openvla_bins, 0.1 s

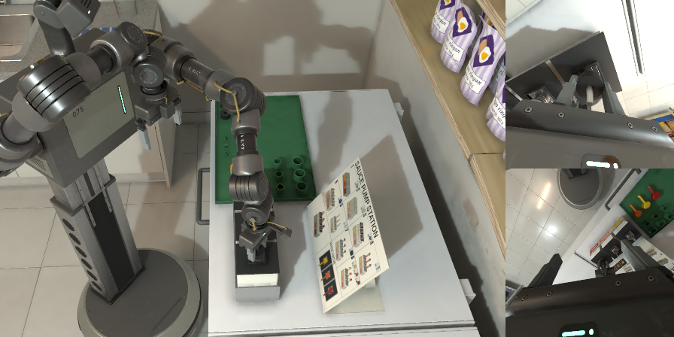R -238 -96 1295, 0 67 74, 58 -60 55, 110. L 13 242 1446, 0 68 73, -58 60 -55, 45. Base. Camera 1434, 0 -67 -74

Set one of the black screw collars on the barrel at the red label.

128 128 128 128 128 128 255 128 128 128 128 156 157 90 128 128 128
